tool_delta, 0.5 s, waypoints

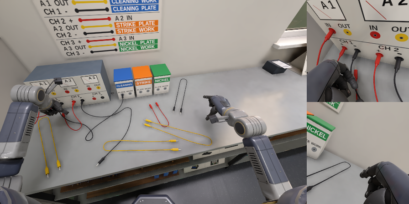R 276 474 422, -15 87 47, 0 -48 88, 72, tips 15 -12 123, 16 105 124, 6 44 74, -10 40 66, -21 39 60. L -465 500 410, 27 96 12, 84 -17 -52, 10, tips 18 -29 106, 18 -65 108, 7 -43 74, -10 -40 66, -22 -39 60. Base. Head 0 46. Camera 582, 0 72 70, 100 0 0

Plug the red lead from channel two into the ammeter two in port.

R500500500500500500499t500500500i500500500m500500501r500500501l500500500 L464521514502478566501t500500500m500500500r500500500l500500500 E500500
